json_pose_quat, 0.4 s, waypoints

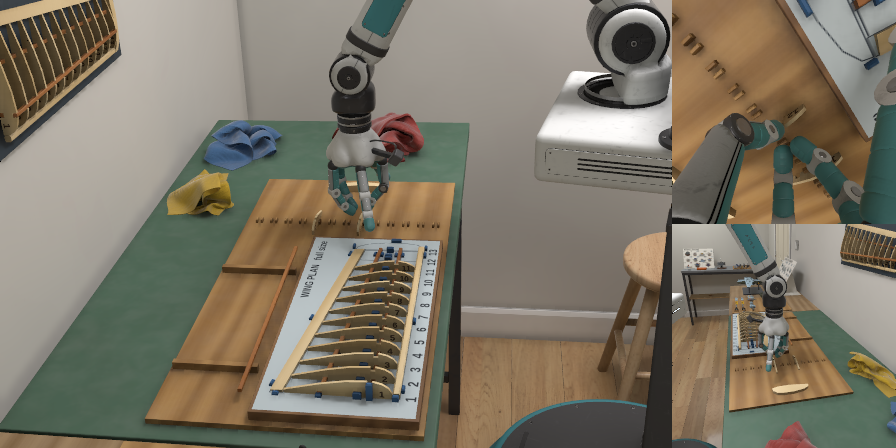R 493 135 56, -2 3 -100, 98 20 -1, 11, tips 0 -13 146, 113 -37 129, 8 11 146, -9 11 147, -111 -36 131. Base. Camera -86 1622 840, 34 -82 -46, -93 -36 -5
{"arm": {"position": [0.493, 0.135, 0.056], "rotation": [0.017, -0.632, -0.775, -0.008], "gripper": 0.011, "thumb": [0.000, -0.013, 0.146], "index": [0.113, -0.037, 0.129], "middle": [0.008, 0.011, 0.146], "ring": [-0.009, 0.011, 0.147], "little": [-0.111, -0.036, 0.131]}, "base": [0.000, 0.000, 0.000]}

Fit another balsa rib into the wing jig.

{"arm": {"position": [0.493, 0.135, 0.031], "rotation": [0.014, -0.631, -0.776, -0.012], "middle": [0.008, 0.012, 0.146], "ring": [-0.009, 0.010, 0.147], "little": [-0.113, -0.037, 0.129]}}
